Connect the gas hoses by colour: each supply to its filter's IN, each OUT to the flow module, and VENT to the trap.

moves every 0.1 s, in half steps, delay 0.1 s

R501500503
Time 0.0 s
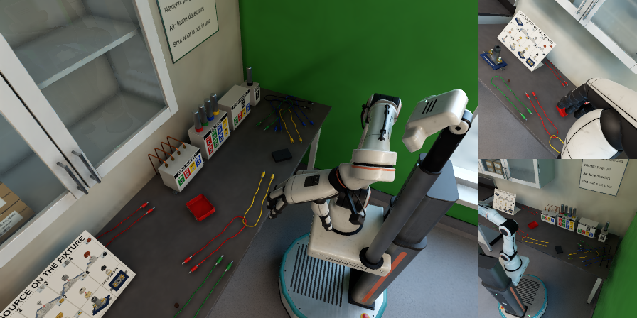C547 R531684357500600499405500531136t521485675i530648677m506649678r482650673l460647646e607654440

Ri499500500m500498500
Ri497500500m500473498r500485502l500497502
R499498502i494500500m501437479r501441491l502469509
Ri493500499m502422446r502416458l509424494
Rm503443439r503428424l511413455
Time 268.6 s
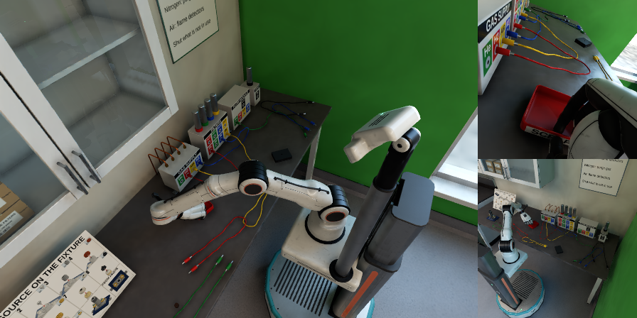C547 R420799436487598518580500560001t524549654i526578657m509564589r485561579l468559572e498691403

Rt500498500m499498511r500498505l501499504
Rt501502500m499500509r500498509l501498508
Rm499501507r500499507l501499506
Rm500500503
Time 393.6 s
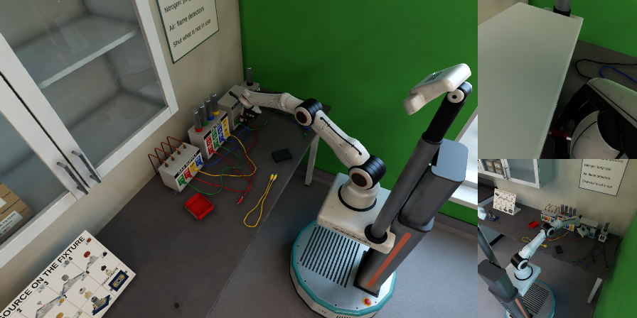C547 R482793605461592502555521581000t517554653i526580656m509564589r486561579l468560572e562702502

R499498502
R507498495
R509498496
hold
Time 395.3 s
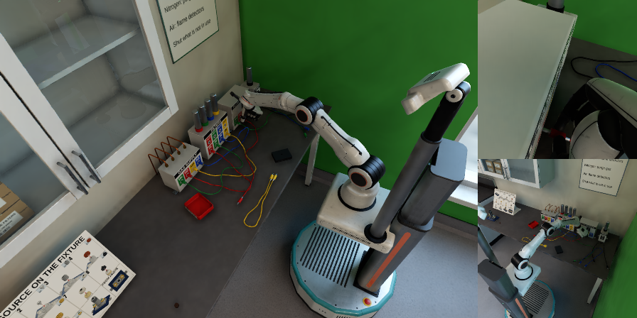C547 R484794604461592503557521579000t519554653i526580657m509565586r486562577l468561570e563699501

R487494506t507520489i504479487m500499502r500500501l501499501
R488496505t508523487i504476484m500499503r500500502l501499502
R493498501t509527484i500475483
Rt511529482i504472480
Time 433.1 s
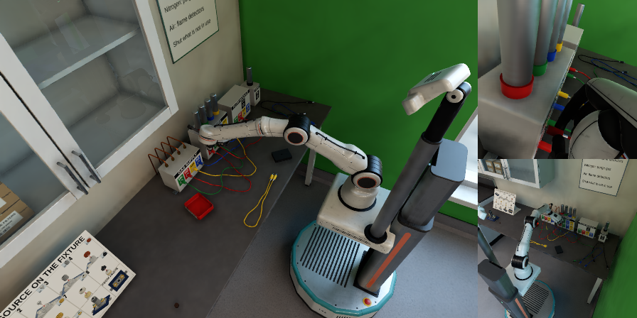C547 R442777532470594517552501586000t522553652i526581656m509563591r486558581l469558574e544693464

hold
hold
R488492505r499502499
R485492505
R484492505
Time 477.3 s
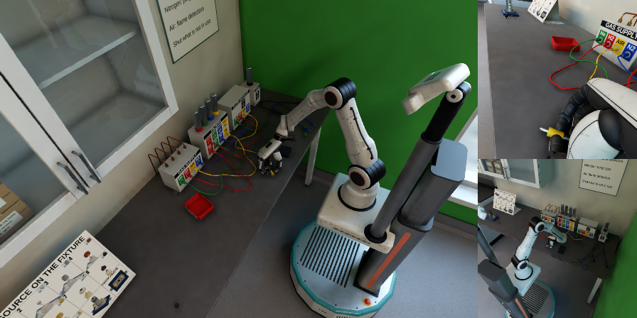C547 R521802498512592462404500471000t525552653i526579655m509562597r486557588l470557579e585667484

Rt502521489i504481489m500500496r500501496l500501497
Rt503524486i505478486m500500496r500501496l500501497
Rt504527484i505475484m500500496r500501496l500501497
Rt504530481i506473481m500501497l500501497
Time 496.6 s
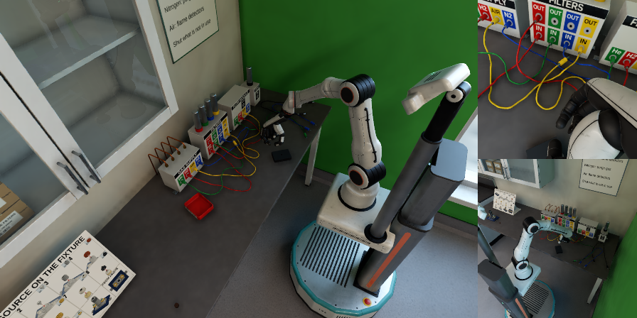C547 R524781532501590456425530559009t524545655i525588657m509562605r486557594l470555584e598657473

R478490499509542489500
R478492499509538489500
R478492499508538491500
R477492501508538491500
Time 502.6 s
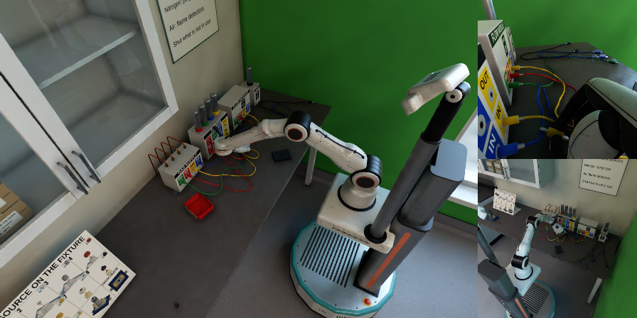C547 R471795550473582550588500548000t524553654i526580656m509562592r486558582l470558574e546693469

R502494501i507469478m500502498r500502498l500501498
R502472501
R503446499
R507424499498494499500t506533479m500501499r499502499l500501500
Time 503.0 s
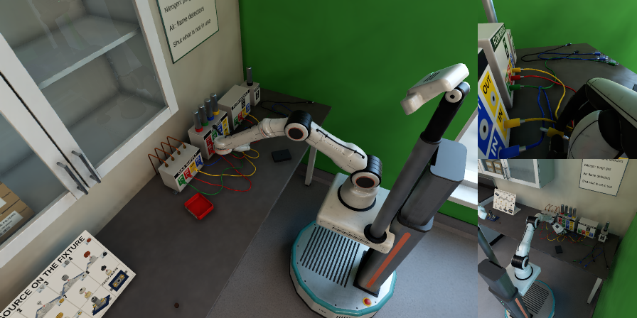C547 R471791550473582550588500548000t524553654i526580656m509563590r486559580l469559572e546692468

R514416503495486497500
R529414510490472494500
R540422514484460488500
R549436519481452485500
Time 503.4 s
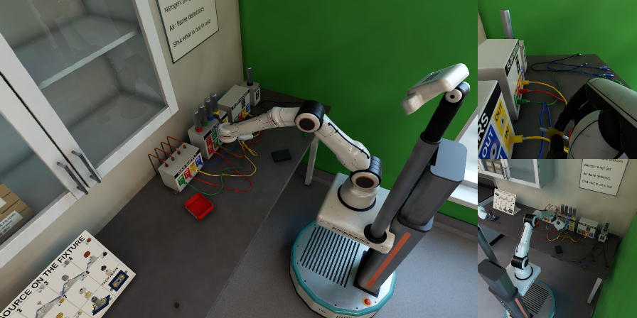C547 R475774551469586541579500561000t524553654i526580656m509564589r485561579l468560572e556679467

R546458524484450484500
R519494536488460484500
R486522545491472488500
R454538545495486493500
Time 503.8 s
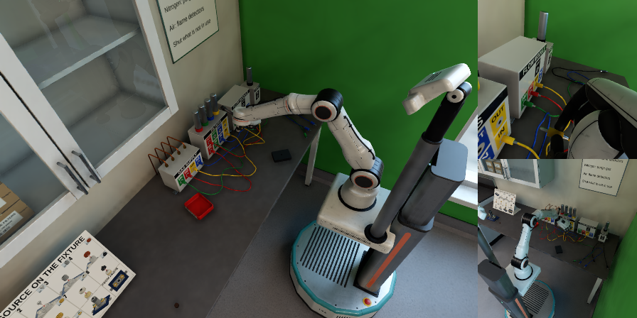C547 R481768556469593520554500584000t524553654i526580656m509564589r485561579l468560572e570668468

R442534541
R445526533502500501500
R455516527
R476504514
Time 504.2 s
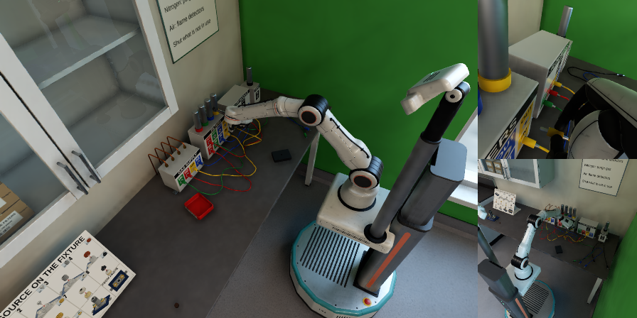C547 R468776565471594517551500586000t524553654i526580656m509564589r485561580l468560572e559681476

R491500504
hold
hold
R503498499
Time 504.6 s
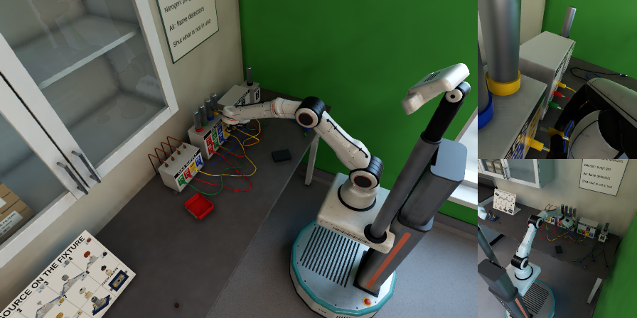C547 R467776566471594518551500586000t524553654i526580656m509564589r485561579l468560572e558682476

hold
R500498500502502501500
R496498500500506500500
R493496501500506500500
R494496503
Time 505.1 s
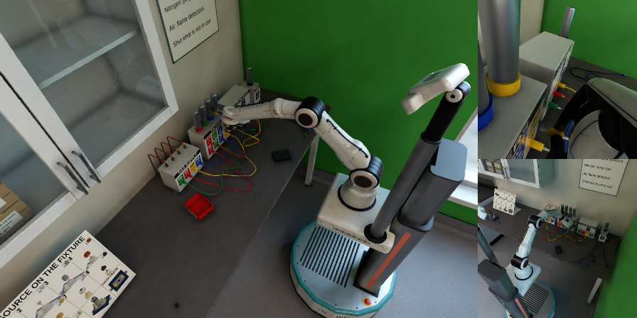C547 R466776566471594518553500585000t524553654i526580656m509564589r485561579l468560572e557683476

R494498503
R493498505
R493498505
R493498505
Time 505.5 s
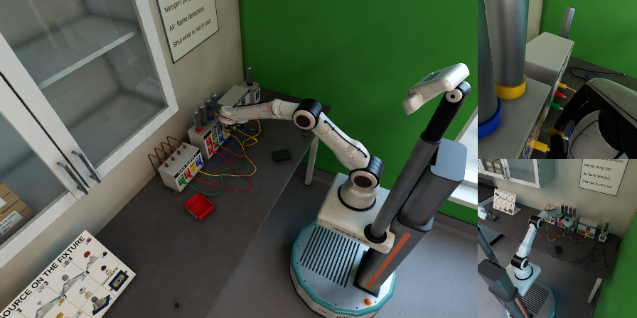C547 R464776567471594519554500584000t524553654i526580656m509564589r485561580l468560572e555685477

R493498505
R493498505
R492498507
R492498507
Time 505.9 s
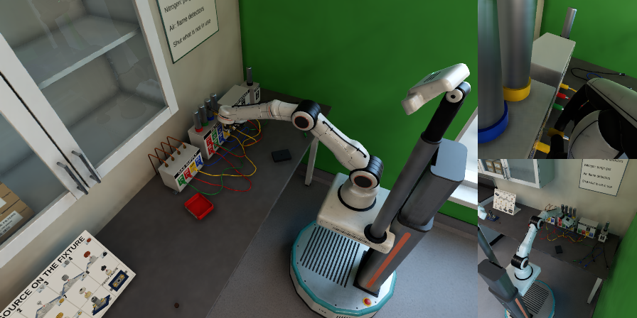C547 R463776568471594519554500584000t524553654i526580656m509564589r485561579l468560572e554687478

R495498504
R496498502
hold
hold
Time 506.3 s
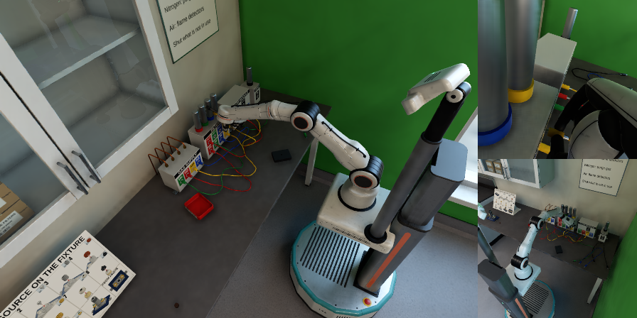C547 R462776568471594519554500584000t523553654i526580656m509564589r485561579l468560572e554688478

R499500502500496500500t504523488i504478487
R501502503500492500500t501506498i501494498
R502502501t500499500i499500500
R503502499t500499500i499501500
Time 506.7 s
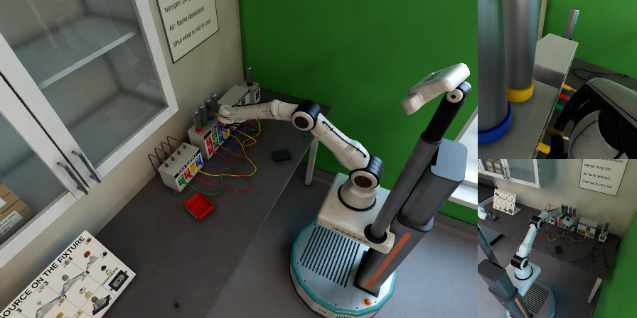C547 R462776569470594518551500586000t523552654i526580657m509564589r485561580l468560572e555686478

R509506496t500498499i500501499
R517506491t500498500i500502500
R524506486t500496500i499505500m500499504r500499502l500499502
R524504486t501496500i499505500m500499508r501495505l501497507
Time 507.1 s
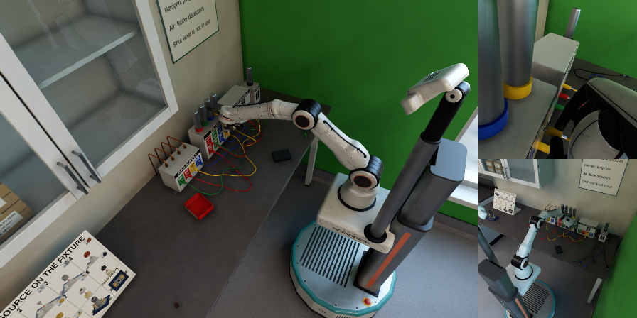C547 R464777568470594518551500586004t523549654i526583656m509564589r485561580l468560572e557684477

R517500491t501497500m500499508r500497508l501498505
R506498497t501499500i500501500m500500509r500499505l501498507
Rm500501505r500500503l500500504
Ri500499500m500500503r500500503l500500502
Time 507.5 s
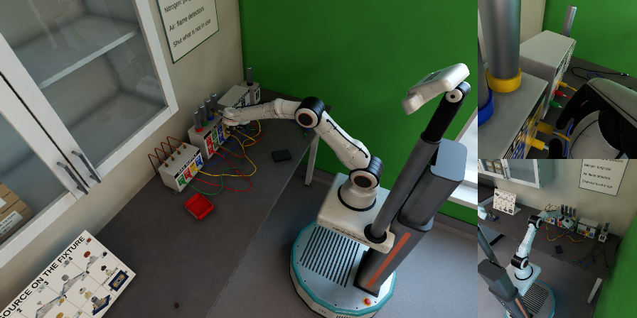C547 R467777566470594518551500586008t524546654i525588656m509563600r486557587l469557580e558682476

Rt500504500i500497500m500499505r500500507l501499504
Rt500505500i500495500r500500506
hold
Rt500503500i501495500
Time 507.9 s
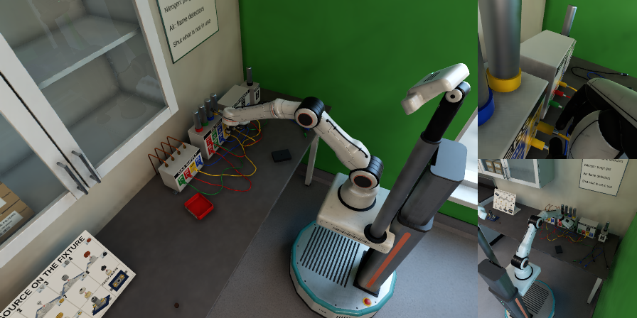C547 R467777566470594518551500586002t524550654i525585657m509562605r486557593l469556584e558682476

Ri501495500
Rt500502500i501495500
Rt500503500i500495500
Rt500503500i500495500
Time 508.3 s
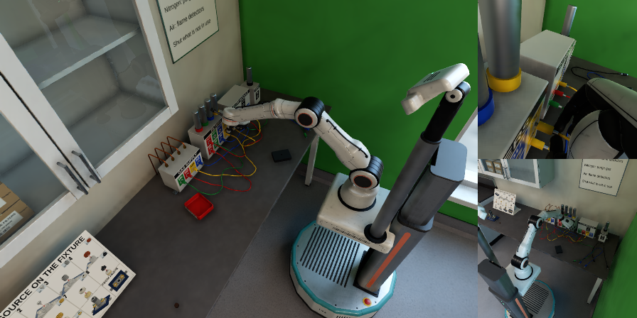C547 R467777566470594518551500586000t524552654i526579657m509562605r486557594l469556585e558682476

Rt500499500i500500499
Rt502512494i503487493m500500498r500500498l501500498
R502498501t503525486i505476484m500499495r500500496l501501496
Rt505534479i507468476r500500496
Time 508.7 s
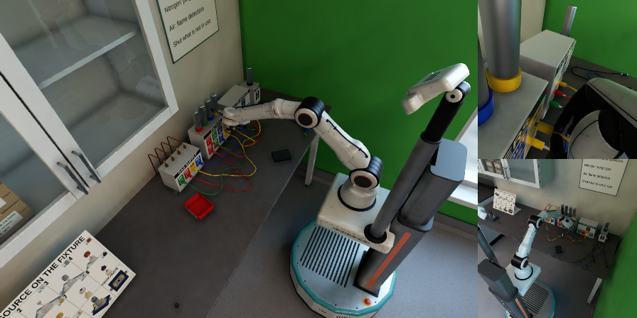C547 R467778566470594518551500586000t525554654i527576656m509562604r486557593l470556584e558682476

Rt505532480i506470477m500500495r500500496l501501496
R493494501m500500495r500500496l501501497
R485490503i507470478r500501496l501501497
R478492506m500500496r500501496l500501497
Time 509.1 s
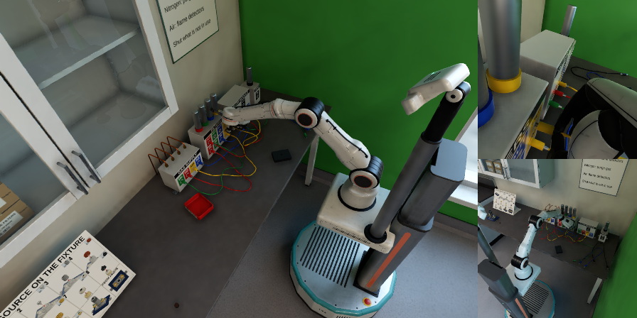C547 R466777566471594518551500586000t524557652i526576655m509561597r486557587l470557578e557683477

R473492508500498500500m500500496r500501496l500501497
R471484511t506525487m500500496r500501496l500501497
R465484512i507471478m500501496r500501496l500501497
R465484512r499501497l500501497
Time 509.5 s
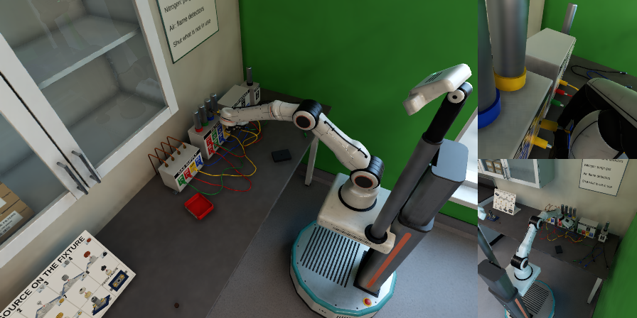C547 R465779566471594518553500585000t522562649i527575656m510562592r486558582l469559574e555686477

Rt507525486i507470477m500502498r499502498
Rm500502498
Ri507469476r500502499
hold
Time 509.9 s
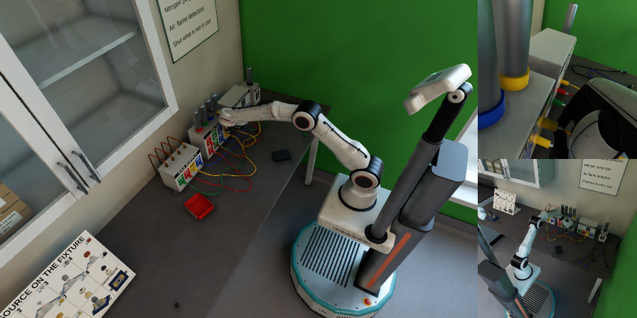C547 R464779566470594518553500585000t522561650i526575656m510564589r486560580l469560573e554686477

R486488508t506519490i506476482m500499502r500500501l501499502
R499496502t504502498i502494494m500498507r500499505l502497504
R504494498t502487503i498512500m499499510r500497511l502496508
Rt502484504i498515501m499499513r500498507l500498506
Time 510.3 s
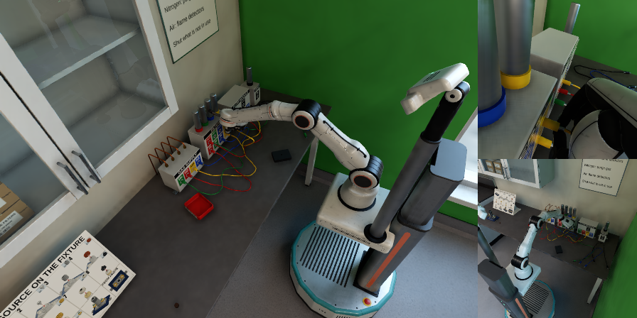C547 R463780566470594518551500586000t523559651i527576655m509562595r486559585l470557577e555685477

R507486499t501486504m499500510l500499504
R513482501i499507501m500499508r500500503l500500502
R516466500i499502500m500500504l500500502
R519448495m500500501r500500503l500500503
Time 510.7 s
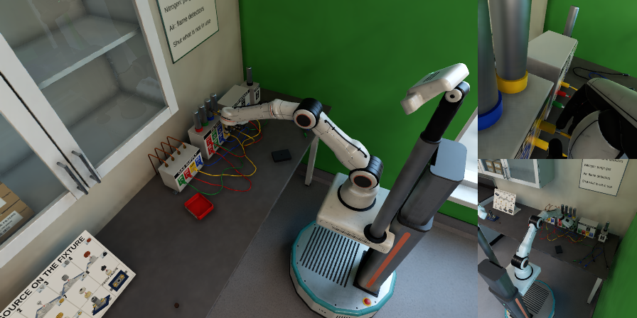C547 R465775566470594518551500586009t524545655i525589657m509561606r486558591l470556582e557682477

R539438483497490498500i500499500r500500503
R567440471492480493500l501500502
R586458466488466489500
R588486467485454487500
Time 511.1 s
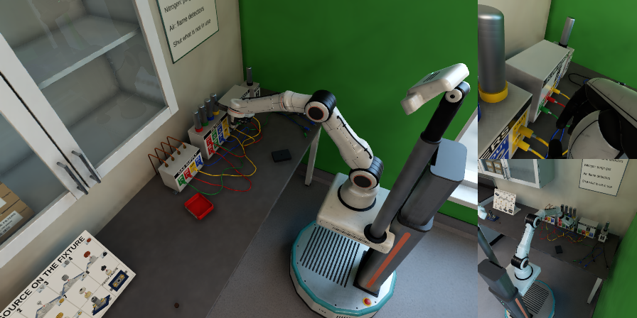C547 R478764561472596509537502593009t524545655i525589657m509562606r486558594l470555584e571668471

R586504471484448484500
R583508471485446482500
R579510471486446485500
R572510474485450489500
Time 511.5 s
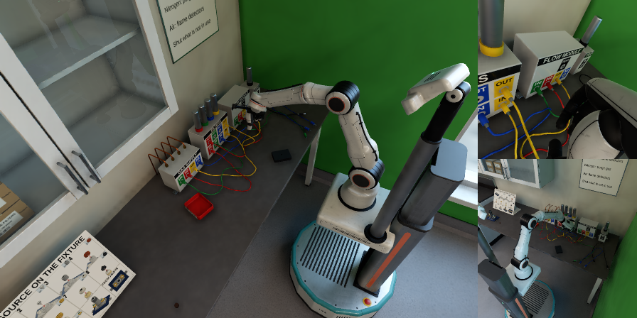C547 R497766553485598490498510599009t524545655i525589657m509562606r486558594l470556584e587659468

R567508476487452490500
R562508476486454492500
R559508474485454494500
R553508475487456495500
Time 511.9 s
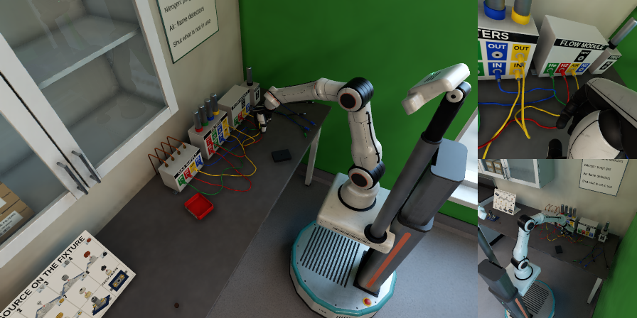C547 R511768547497597477464520591009t524545655i525589657m509562606r486558594l470556584e595656466

R551506476486458497500
R552508474486456497500
R553508475487454499500
R552510474486450501500
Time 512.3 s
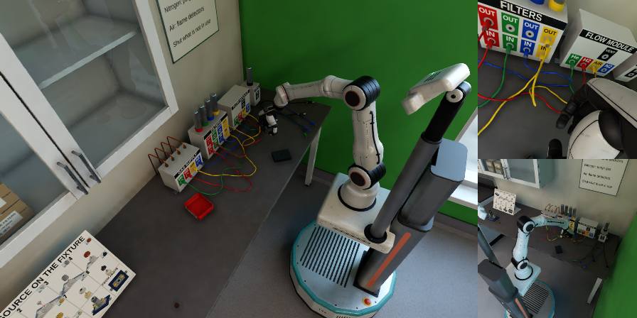C547 R523770542508595470436528572009t524545655i525589657m509562606r486558594l470556584e599655467

R550510473485450503500
R549510475484450505500
R546508476483450506500
R542508478482450508500
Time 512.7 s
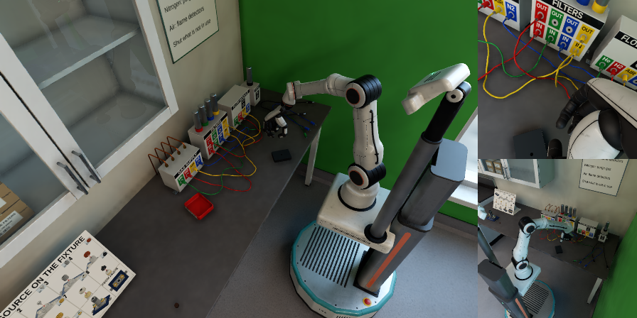C547 R534772536518592466414531540009t524545655i525589657m509562606r486558594l470556584e601656471

R541508477482450508500
R541510477483450509500
R542510475483448509500
R542510475485448510500
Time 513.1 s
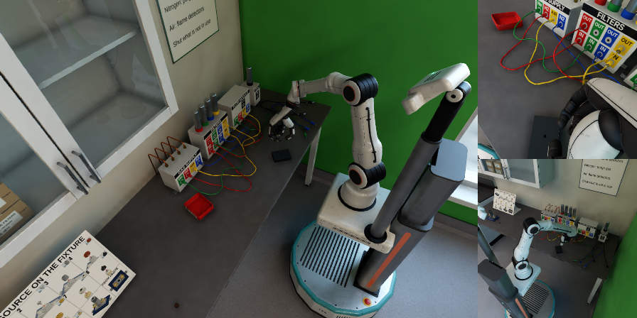C547 R543774531525590465404526501009t524545655i525589657m509562606r486558594l470556584e600659478

R542510475488448509500
R543510474487446511500
R544510472488446514500
R543510474488446514500
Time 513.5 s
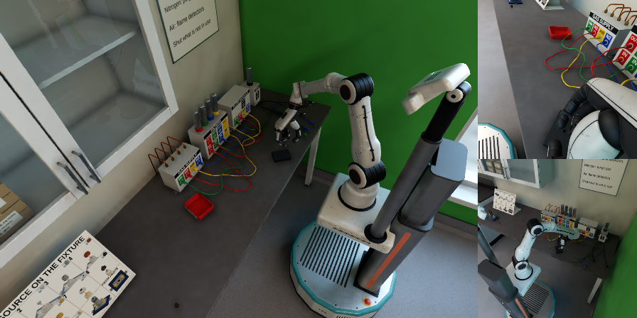C547 R552777526528591470409515460009t524545655i525589657m509562606r486558594l470556584e599661483

R544510472488446514500
R540510474488452514500
R534508480488460509500
R524506486490472506500
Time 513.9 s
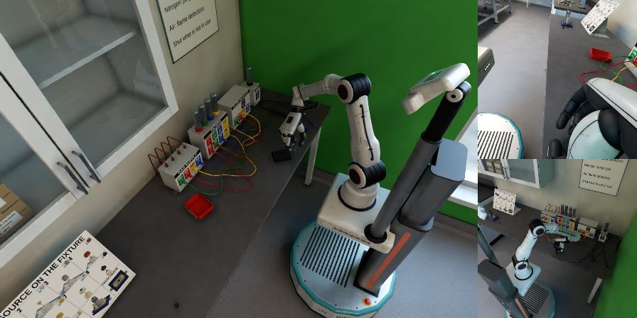C547 R561779521528592474429502430009t524545655i525589657m509562606r486558594l470556584e598663486

R511502493
R504500498497496498500
hold
R501500498
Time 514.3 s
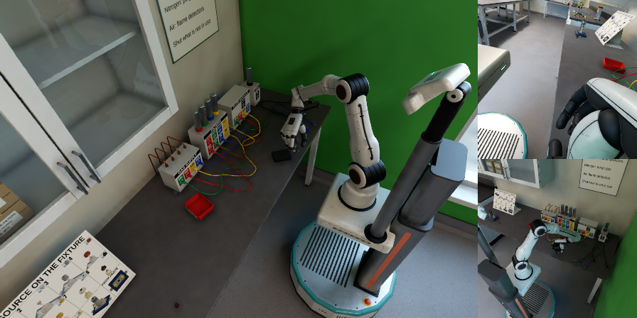C547 R562779520529592473433499426009t524545655i525589657m509562606r486558594l470556584e597665488

B500498500
B502491500
B506479500
B509467500
